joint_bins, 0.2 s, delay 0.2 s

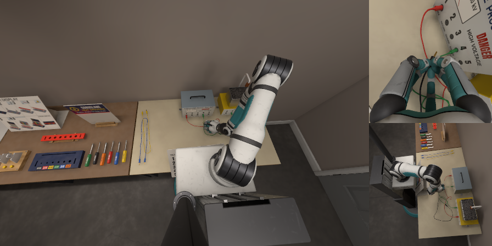R joints 28 59 133 -55 -47 93, 431 -29 886, 51 40 -76, 39 -90 -21, 6, tips 0 -11 145, 11 -4 145, 6 8 145, -6 11 146, -11 -6 146. Torso joints 866. Base. Camera 5 181 1792, 45 -3 -89, -7 -100 0

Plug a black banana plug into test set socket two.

91 134 128 180 111 145 0 128 128 128 128 128 128 128 128 128 128 128 128 128 128 128 128 128 128 128
